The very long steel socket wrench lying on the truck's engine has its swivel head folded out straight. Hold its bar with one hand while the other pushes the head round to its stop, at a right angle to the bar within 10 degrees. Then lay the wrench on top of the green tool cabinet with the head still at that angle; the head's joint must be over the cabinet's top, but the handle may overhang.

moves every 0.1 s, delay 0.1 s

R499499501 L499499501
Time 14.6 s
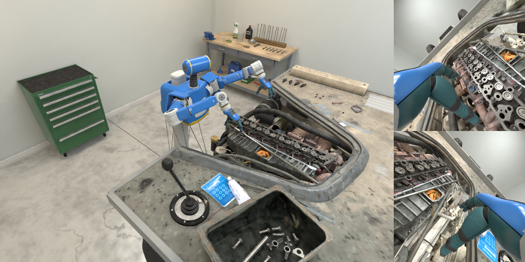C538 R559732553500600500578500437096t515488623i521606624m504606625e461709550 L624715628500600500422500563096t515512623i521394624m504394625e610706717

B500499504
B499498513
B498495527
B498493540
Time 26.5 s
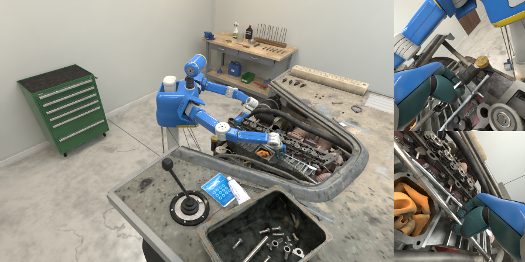C538 R640780533510599486579500562005t516534623i521552624m505556625e540737550 L579775611500600500579500561000t515452620i520444623m505449622e574744698

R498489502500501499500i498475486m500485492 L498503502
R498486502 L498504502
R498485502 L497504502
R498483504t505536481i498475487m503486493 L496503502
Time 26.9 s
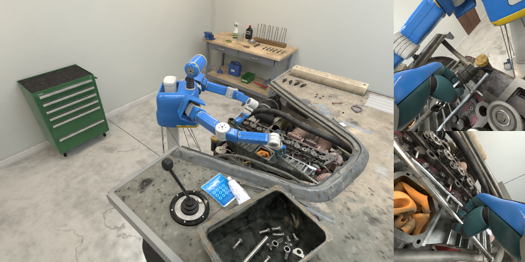C538 R640780532510599487579500561000t515540621i520549623m502549622e540737550 L580778610499600500579501561000t515450619i520444624m503451622e574745698

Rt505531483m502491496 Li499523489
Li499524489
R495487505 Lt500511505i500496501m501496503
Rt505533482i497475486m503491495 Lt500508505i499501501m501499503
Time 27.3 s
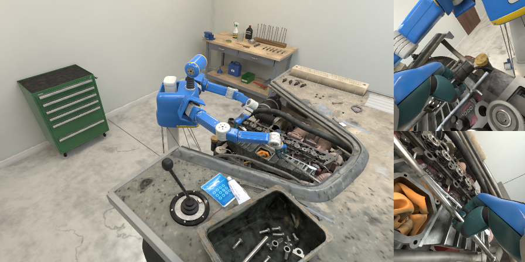C538 R640779533510599487579500561000t516541621i521549624m502548623e540736550 L580779610500600500579501561000t515452621i521443625m504450623e574746699

R495484505 Li499502501
hold
Lt500501501i500505500
Lt500498500i500503499
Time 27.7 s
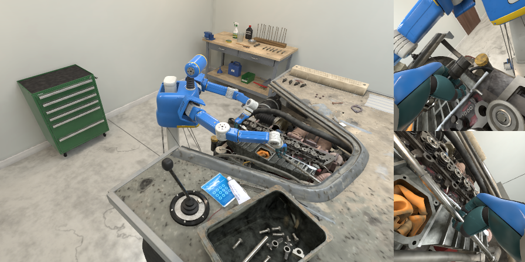C538 R640777533510599487579500561000t516540622i521549624m502548623e540735550 L580779610500600500579501561000t515457624i521445626m504450625e574746699

Lt500497499i500503498m500501499
R495490505 L495497505m500501500
R492489507 L492497509
R487489512499500499500 L486496516500500499500
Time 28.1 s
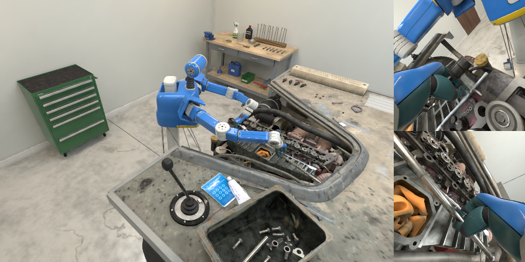C538 R640778533510599487579500561000t516540622i521549624m502548623e539736549 L579779611500600500579501561000t515456624i521445625m504449625e574747700

R478488523 L478495526
R470487535 L470495536
R464487543499499499500 L465495543
R461487548 L462494546
